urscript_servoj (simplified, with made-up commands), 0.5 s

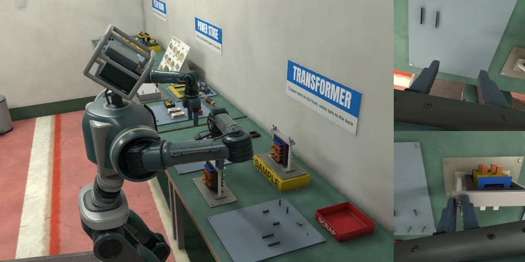R joints 99 30 -97 113 -84 84 71, 385 -71 961, 0 0 -100, -21 98 0, 12. L joints 103 66 -95 114 -83 94 48, 406 296 997, 0 0 -100, 0 -100 0, 67. Torso joints 379. Base. Camera -149 -1358 1776, 29 85 -43, 94 -34 -4
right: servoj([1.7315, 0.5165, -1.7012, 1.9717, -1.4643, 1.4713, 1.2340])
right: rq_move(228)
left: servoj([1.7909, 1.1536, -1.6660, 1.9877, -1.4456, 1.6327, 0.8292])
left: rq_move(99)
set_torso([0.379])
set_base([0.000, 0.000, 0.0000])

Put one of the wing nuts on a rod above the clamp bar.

right: servoj([1.7288, 0.5179, -1.7038, 1.9721, -1.4686, 1.4689, 1.2331])
right: rq_move(139)
